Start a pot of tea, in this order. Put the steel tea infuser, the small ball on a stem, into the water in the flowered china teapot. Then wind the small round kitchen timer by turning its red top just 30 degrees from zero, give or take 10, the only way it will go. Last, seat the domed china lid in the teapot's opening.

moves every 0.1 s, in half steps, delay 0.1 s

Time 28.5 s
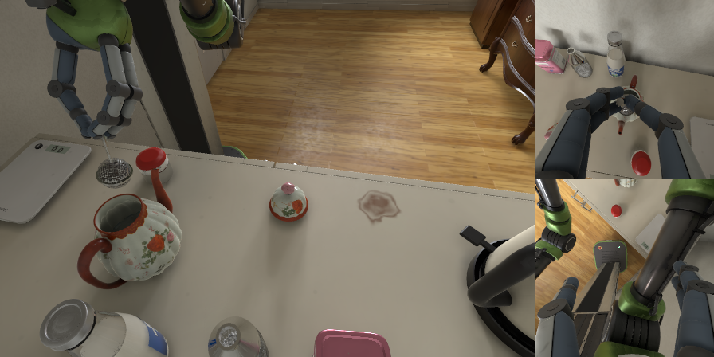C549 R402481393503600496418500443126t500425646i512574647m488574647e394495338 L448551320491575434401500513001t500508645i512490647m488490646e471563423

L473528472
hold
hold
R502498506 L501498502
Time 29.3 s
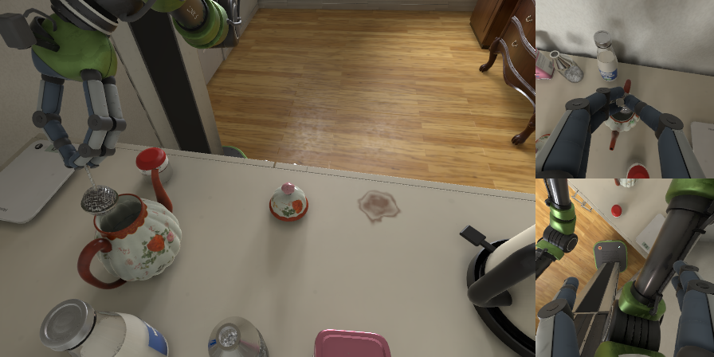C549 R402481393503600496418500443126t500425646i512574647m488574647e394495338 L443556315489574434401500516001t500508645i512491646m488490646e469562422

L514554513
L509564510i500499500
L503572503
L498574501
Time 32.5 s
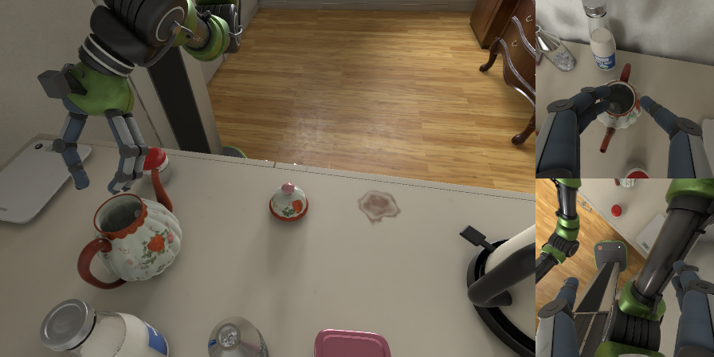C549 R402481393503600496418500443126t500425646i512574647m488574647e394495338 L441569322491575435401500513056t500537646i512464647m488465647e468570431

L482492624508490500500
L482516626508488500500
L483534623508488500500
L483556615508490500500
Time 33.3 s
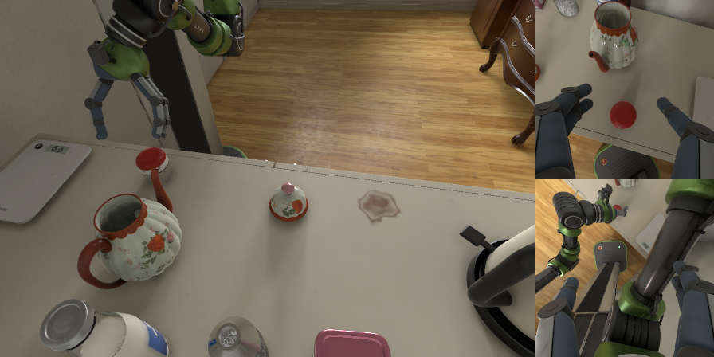C549 R402480393503600496418500443126t500425646i512574647m488574647e394495338 L435581357499580440400500502089t500554646i512447647m488448647e466585457

L494570545504494501500
L498544528502496499500
hold
L500506506
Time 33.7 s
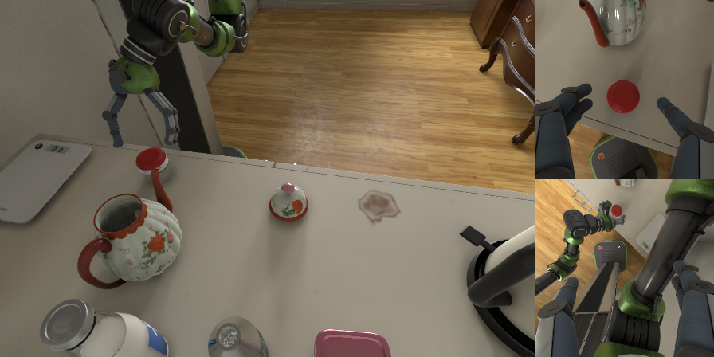C549 R402480393503600496418500443126t500425646i512574647m488574647e394495338 L435592364501582442400500498090t500554646i512447647m488447647e467588470

hold
hold
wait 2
L501518498t500497500i500504500m500503500
L502536491502500499500t500496500i500505500m500504500
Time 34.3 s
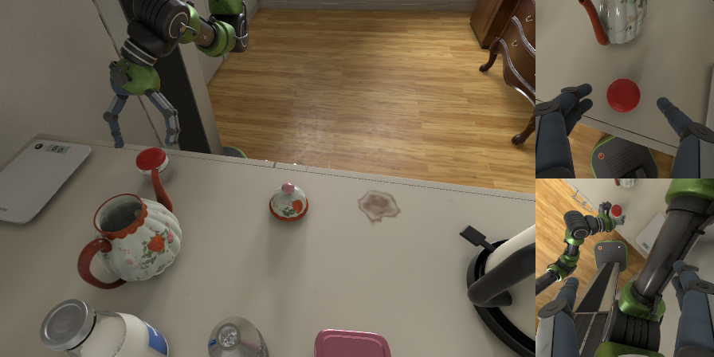C549 R402481393503600496418500443126t500425646i512574647m488574647e394495338 L435593364501582442400500498090t500554646i512448647m488447647e468588471

L502546487t500496500m500504500
L502542487t500496500i500505500m500504500
L502532491t500496500i500505500m500504500
L501522496t500496500i500505500m500505500
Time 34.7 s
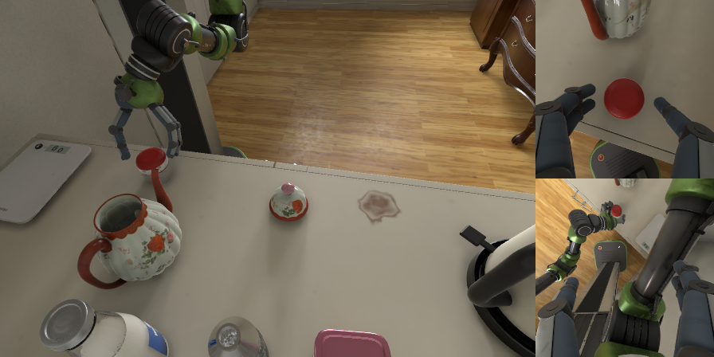C549 R402481393503600496418500443126t500425646i512574647m488574647e394495338 L435600361501582443400500498080t500550646i512453647m488452647e468588471

Lt500496500i500505500m500505500
L500504500t500496500i500505500m500505500
Lt500496500i500505500m500505500
Lt500495500i500505500m500505500
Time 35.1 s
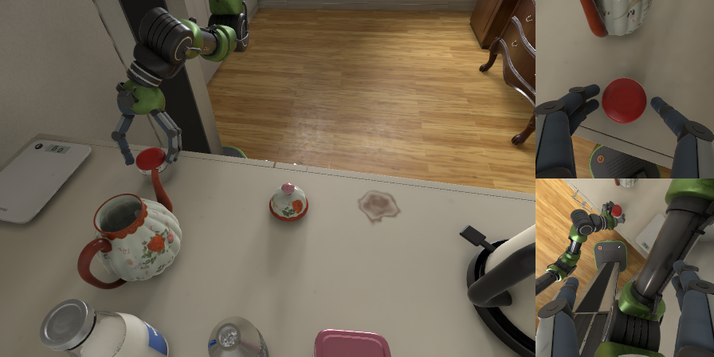C549 R402481393503600496418500443126t500425646i512574647m488574647e394495338 L435602361501582443400500498069t500544646i512459647m488458647e468589471

Lt500495500i500505500m500505500
Lt500495500i500505500m500505500
Lt500495500i500505500m500505500
L501500502t500495500i500501500m500505500
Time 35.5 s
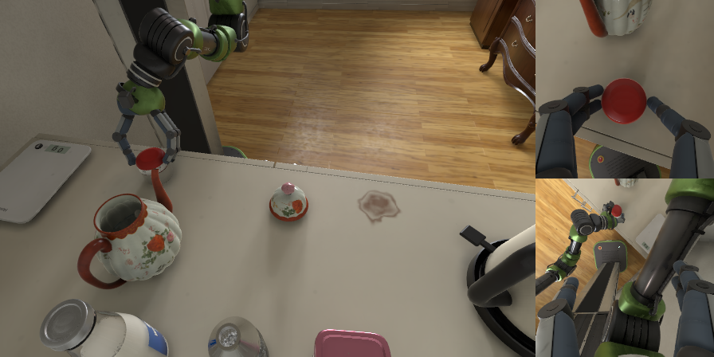C549 R402481393503600496418500443126t500425646i512574647m488574647e394495338 L435602361501582443400500498059t500539646i512464647m488463647e468588471

L501510502t500500499i500499500m500501500
L501520504t500484497i500512498m500512498
L501524504t500469490i500526494m500524494
L501522504t500457482i500535488m500534489
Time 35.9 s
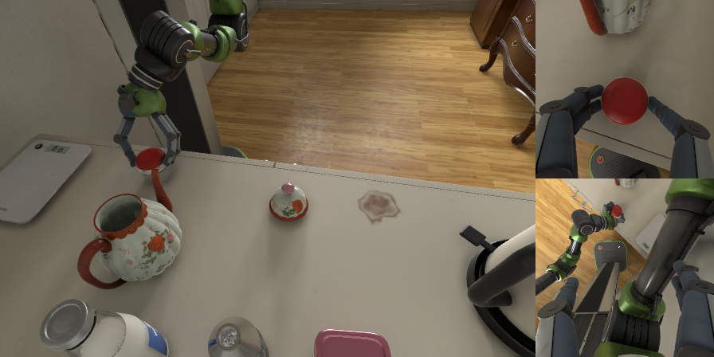C549 R402480393503600496418500443126t500425646i512574647m488574647e394495338 L435604361501582443400500498055t500537645i512465647m488464647e468589472

L501520504500508500500t500459483i500534489m500533490
L503518503502520499500t500459483i500535488m500534489
L505518503502532501500i500535489m500534490
L505518503502540501500
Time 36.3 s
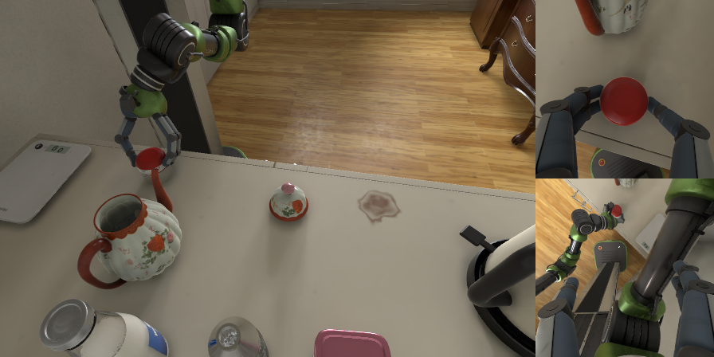C549 R401480394503600496418500443126t500425646i512574647m488574647e394495338 L435604361498582442400500504053t500535644i512465646m488465646e468589472

L507518502502546501500
L507518502502548499500
L506518500502548499500
L504518501502548499500
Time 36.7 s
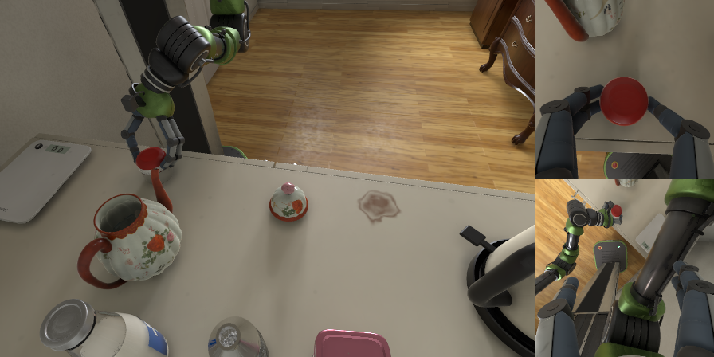C549 R402481394503600496418500443126t500425646i512574647m488574647e394495338 L435604361484581444404500528053t500535644i512465646m488465646e469588468

L504518501502546501500
L504516501502542501500
L502512501504528499500
L501506502504516499500
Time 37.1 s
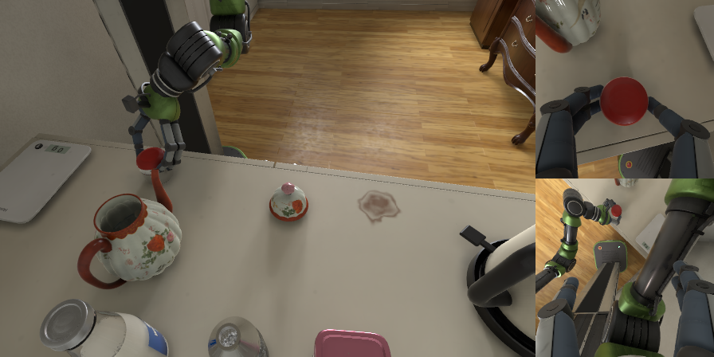C549 R402480393503600496418500443126t500425646i512574647m488574647e394495338 L435604361471581449413500550053t500535644i512465646m488465646e470586462

L501498502
L501490502
hold
hold
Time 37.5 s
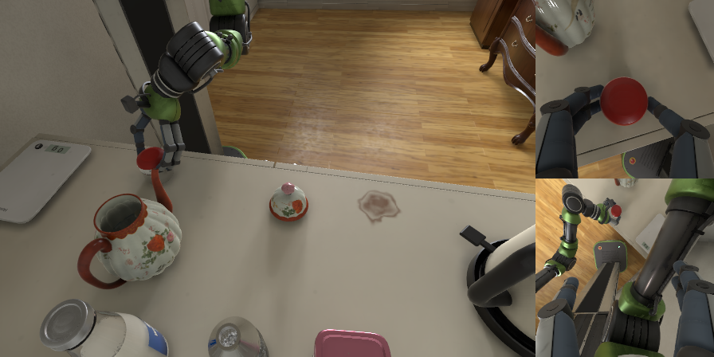C549 R402481393503600496418500443126t500425646i512574647m488574647e394495338 L435604361470582452415500553053t500535644i512465646m488465646e470586460

L499492502
hold
hold
hold
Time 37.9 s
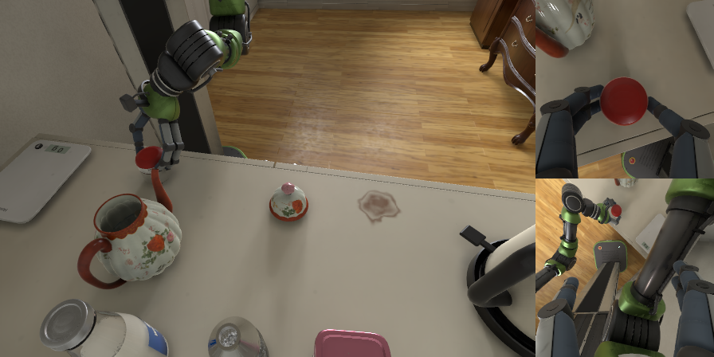C549 R402480393503600496418500443126t500425646i512574647m488574647e394495338 L435603361469582452416500554053t500535644i512465646m488465646e470586459

Lt500478494i500519496m500518496
L501496502t500501500i500501500m500501500
Lt500501500i500499500m500499500
L501494504t500502500i500497500m500497500
L501492504t500502500i500496500m500496500
L501488504t500505500i500494500m500494500
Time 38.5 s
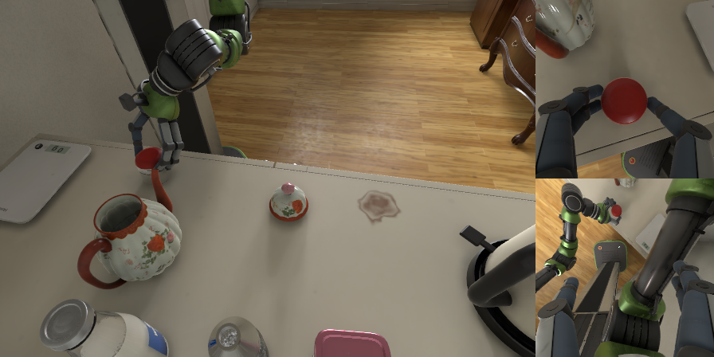C549 R402480393503600496418500443126t500425646i512574647m488574647e394495338 L435602360469582452416500554059t500538644i512462647m488462646e470585459

L503474503t500506501m500496500
L506456500t500504501i500497500
L531444493497492497500
L560440483496484495500
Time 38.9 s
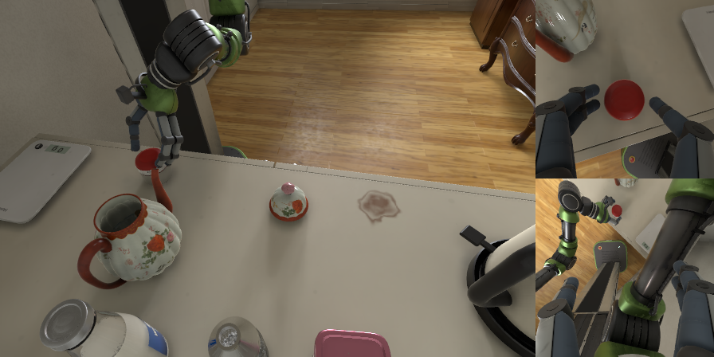C549 R402480393503600496418500443126t500425646i512574647m488574647e394495338 L436598360469582452416500554069t500543645i512458647m488458646e470585458

L592448473495478491500
L615460467497474490500
L627472464497474488500
L633480462497472488500
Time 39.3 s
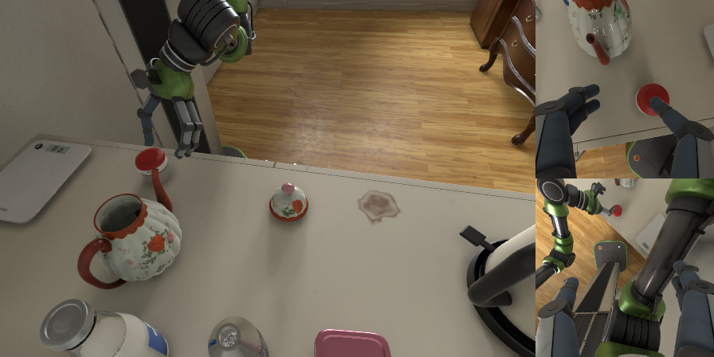C549 R402480393503600496418500443126t500425646i512574647m488574647e394495338 L454589355481582447409505541069t500543645i512458647m488458646e474583453

L633488462497472488500
L633492462495472489500
L633498464495472489500
L633502462494472487500
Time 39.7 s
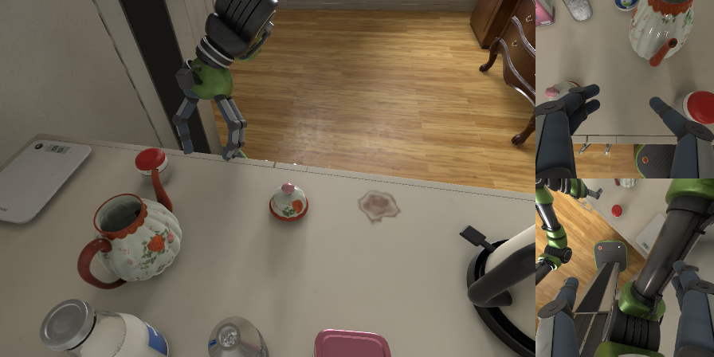C549 R402481393503600496418500443126t500425646i512574647m488574647e394495338 L473588349493582444405511528069t500543645i512458647m488458646e478582450

L633508462496472487500
L627514464497472488500
L608516469497476490500
L583518478498482492500
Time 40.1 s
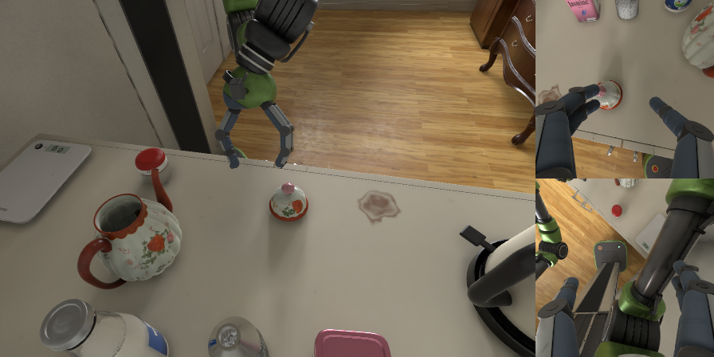C549 R402481393503600496418500443126t500425646i512574647m488574647e394495338 L497590341508581442402518511069t500543645i512458647m488458646e485579446

L552512487
L526506497497494497500
hold
hold
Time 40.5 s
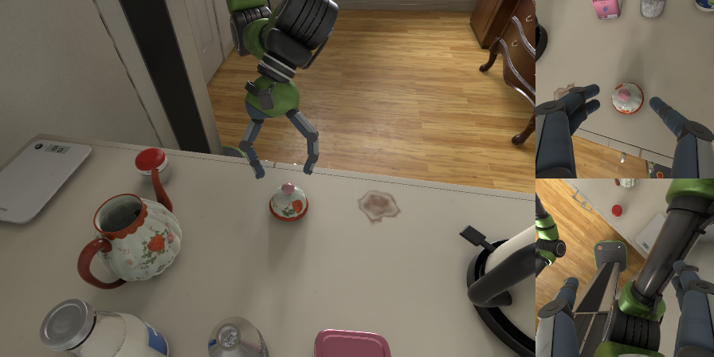C549 R402480393503600496418500443126t500425646i512574647m488574647e394495338 L504591340513580442402520507069t500543645i512458647m488458646e487578445

L499500502500500500500
hold
hold
L484488509502502501500t500508500i500492500m500492500
L463480515505504503500t500511500i500489500m500489500
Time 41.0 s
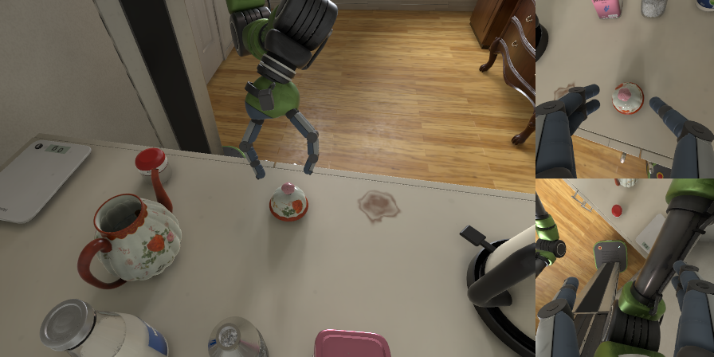C549 R402480393503600496418500443126t500425646i512574647m488574647e394495338 L504592340513580442402520506069t500543645i512458647m488458646e487578446

L432474526509506504500
L409476532512506505500t500505500
L391482540514508506500m500498500
L383486542515508508500
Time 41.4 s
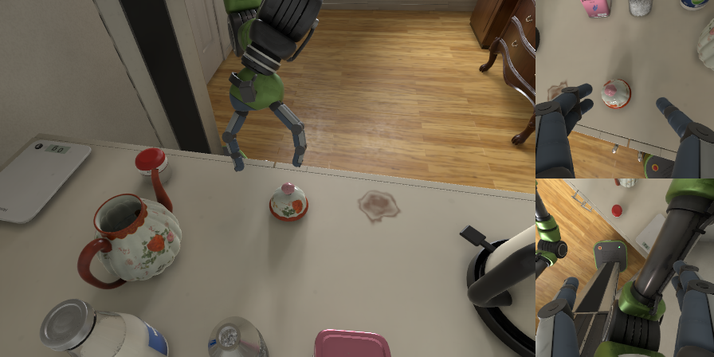C549 R402480393503600496418500443126t500425646i512574647m488574647e394495338 L492588343510583445402518510089t500554645i512447647m488448646e483579446

L382490544517510510500
L380494545517510510500
L380498545517510510500
L380502545517510508500
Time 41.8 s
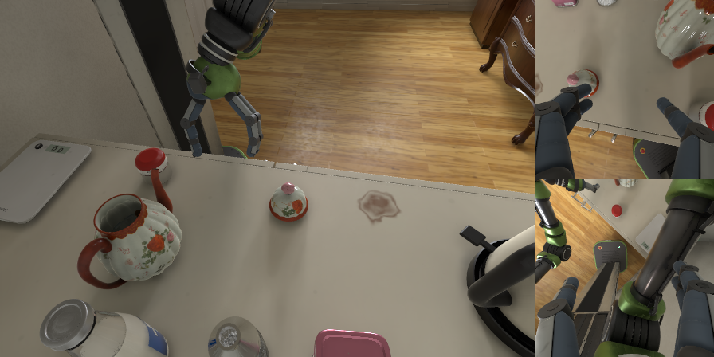C549 R402481393503600496418500443126t500425646i512574647m488574647e394495338 L475587349504588452402513516090t500554645i512447647m488447646e478580447

L379504543515510508500
L379508543515510508500
L383514542515510508500
L389518542515510508500
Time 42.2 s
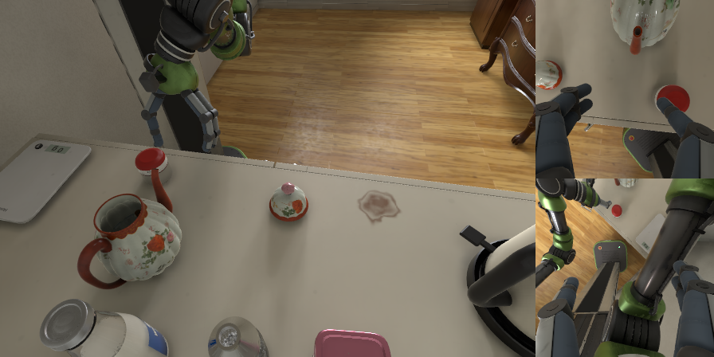C549 R402481393503600496418500443126t500425646i512574647m488574647e394495338 L455588356498592460403507522090t500554645i512447647m488447646e472581448

L406518535512508507500
L427518529510506505500
L457512518
L480506510503502503500
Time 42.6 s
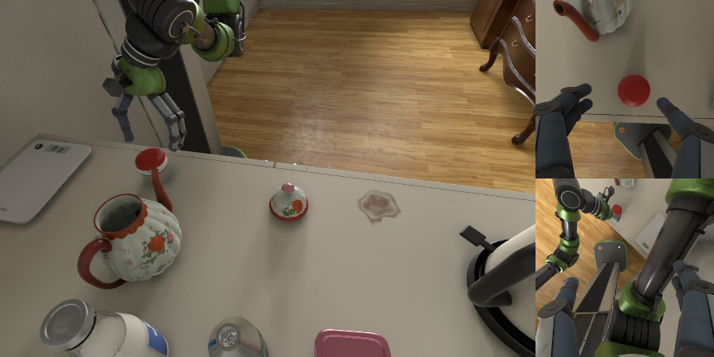C549 R402481393503600496418500443126t500425646i512574647m488574647e394495338 L438591362493594467404502527090t500554645i512447647m488447646e467582450

hold
hold
hold
hold
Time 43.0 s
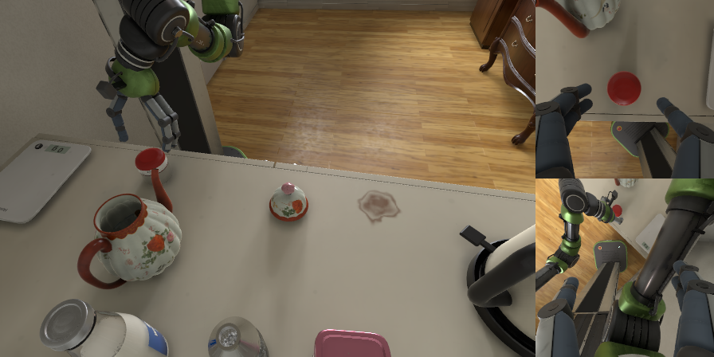C549 R402481393503600496418500443126t500425646i512574647m488574647e394495338 L435592363491595469404500528090t500554645i512447647m488447646e467582450

hold
L499516496t500495500i500505500m500505500
L497534490
L496544487t500495500i500505500m500505500
L497542488t500495500i500505500m500505500
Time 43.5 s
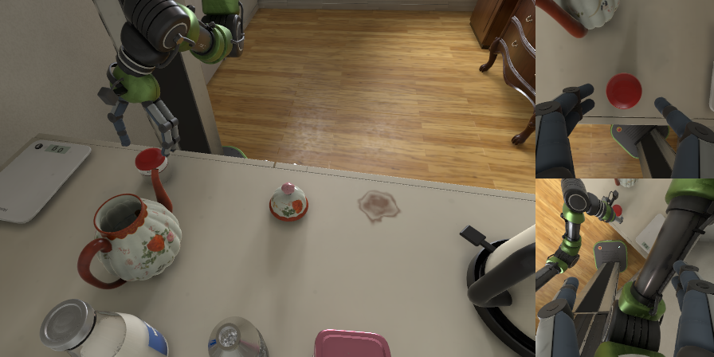C549 R402481393503600496418500443126t500425646i512574647m488574647e394495338 L435595362491595469404500528082t500550645i512451647m488451646e467582450

L497532490t500495500i500505500m500505500
L499522496t500495500i500505500m500505500
L499512498t500495500i500505500m500505500
Lt500495500i500505500m500505500
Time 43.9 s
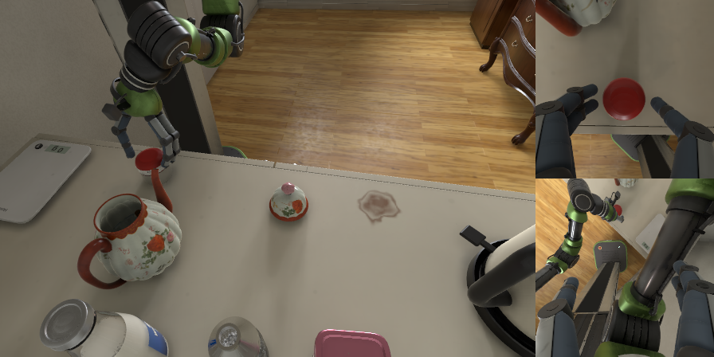C549 R402481393503600496418500443126t500425646i512574647m488574647e394495338 L435600360491595469404500528072t500545645i512456647m488456646e467582451

Lt500495500i500505500m500505500
Lt500495500i500505500m500505500
Lt500495500i500505500m500505500
Lt500495500i500505500m500505500
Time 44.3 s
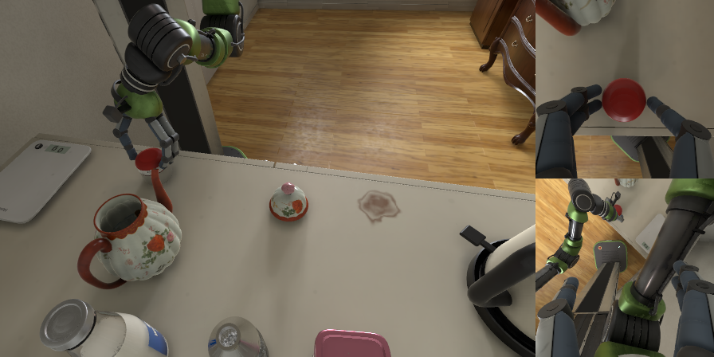C549 R402481393503600496418500443126t500425646i512574647m488574647e394495338 L435601360491595469404500528061t500539645i512461647m488462646e467582451

Lt500495500i500505500m500505500
L499498504500498500500t500501500i500505500m500500501
L499498502500490500500t500491498i500506499m500506499
L499498502500478500500t500473492i500520495m500521495
L499498502500468500500t500458482i500532490m500534489
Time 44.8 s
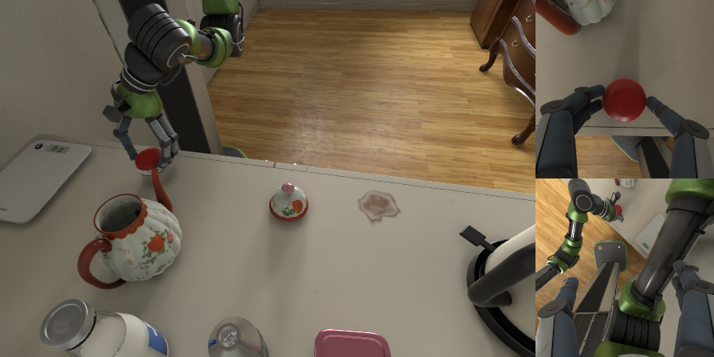C549 R402481393503600496418500443126t500425646i512574647m488574647e394495338 L434601360491595469404500526056t500538645i512465647m488463647e467582451

L499498504500460500500t500455480i500536488m500537488
L499498502498454501500t500456480i500537487m500538487
L499498502498454501500m500539487
L499498502498458501500
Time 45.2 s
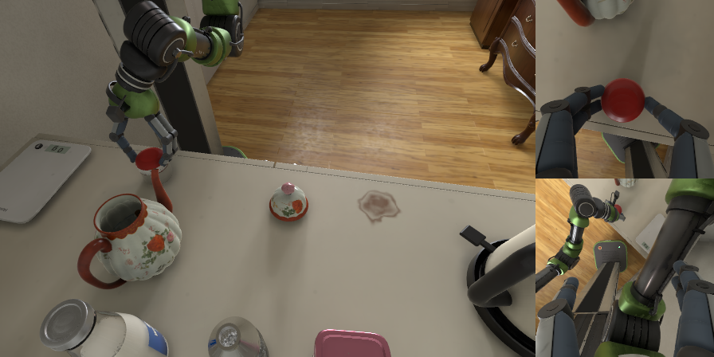C549 R402481393503600496418500443126t500425646i512574647m488574647e394495338 L434601360498595468400500506052t500534644i512466646m488464646e466584455

L499500502500464500500
L499508502500476500500
L501518504
L501526504
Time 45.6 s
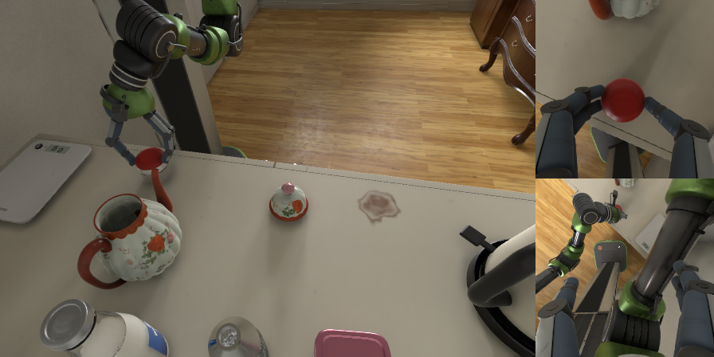C549 R402480393503600496418500443126t500425646i512574647m488574647e394495338 L434601360505595468401500484052t500534644i512466646m488464646e465584457

L501530504
L502530506502508501500m500538488
L504528505503520503500
L504528505503532503500
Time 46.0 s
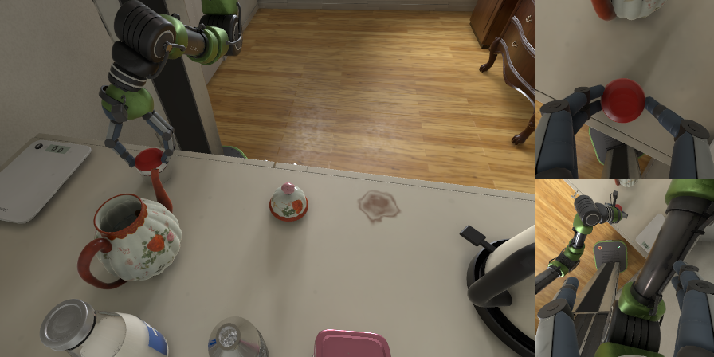C549 R401480394503600496418500443126t500425646i512574647m488574647e394495338 L434601360506594466401501484052t500534644i512465646m488464646e465584457

L506528505503540503500
L506528505503546503500
L506528505505548503500
L506528505505550503500
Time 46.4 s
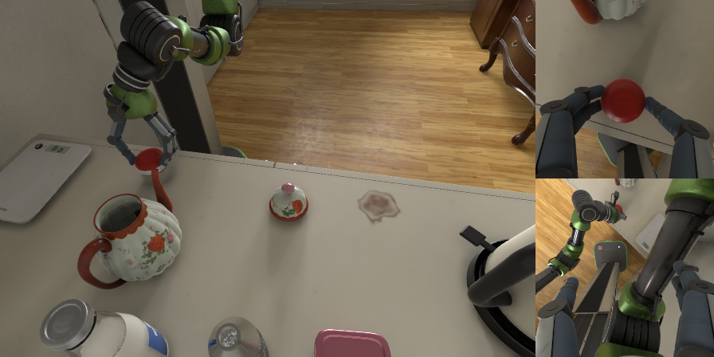C549 R402481394503600496418500443126t500425646i512574647m488574647e394495338 L434601360499594466400501506052t500534644i512466646m488464646e466584455

L506528505505548503500
L506528505503546503500
L506528505505542503500
L505524503504530501500
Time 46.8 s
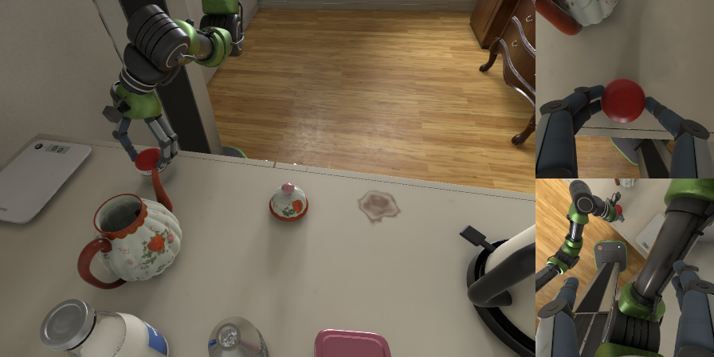C549 R402481394503600496418500443126t500425646i512574647m488574647e394495338 L434601360490594467405501531052t500534644i512466646m488464646e467582451

L503518503
L503512503
L503506503
L503504503
